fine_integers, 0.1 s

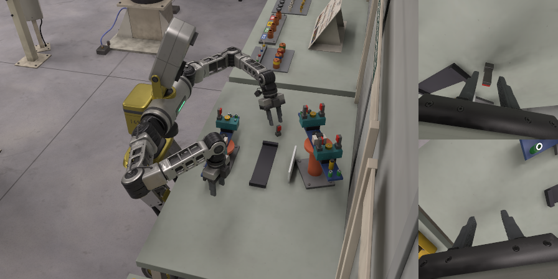R 370 -340 1022, 0 0 -100, 23 97 0, 50. L 475 225 915, 28 -29 -91, 71 70 0, 38. Base. Camera 743 -1414 2206, -26 72 -64, 95 30 -5
36961,-34017,102217,-3681,-31199,-5,5009,47511,22456,91548,10604,25337,-2282,3814,0,0,0

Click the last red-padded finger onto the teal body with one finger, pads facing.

36994,-34037,102209,-3684,-31193,-7,5009,48527,21514,88408,10507,25365,-2262,3814,6,-2,-1
